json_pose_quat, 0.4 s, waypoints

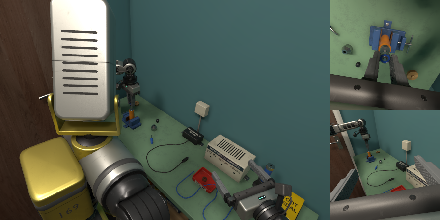R 334 -256 299, 34 94 -7, 94 -33 10, 110. L 379 398 143, 1 0 -100, -5 100 0, 21. Base. Camera -71 -407 766, 53 61 -59, 79 -62 6
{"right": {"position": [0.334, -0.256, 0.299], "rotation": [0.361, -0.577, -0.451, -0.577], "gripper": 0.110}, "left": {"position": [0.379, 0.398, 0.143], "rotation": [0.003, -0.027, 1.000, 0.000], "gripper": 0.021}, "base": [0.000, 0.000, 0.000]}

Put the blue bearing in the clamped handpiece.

{"right": {"position": [0.335, -0.255, 0.299], "rotation": [0.362, -0.577, -0.451, -0.576]}, "left": {"position": [0.379, 0.398, 0.135], "rotation": [0.001, -0.481, 0.877, 0.000], "gripper": 0.000}}
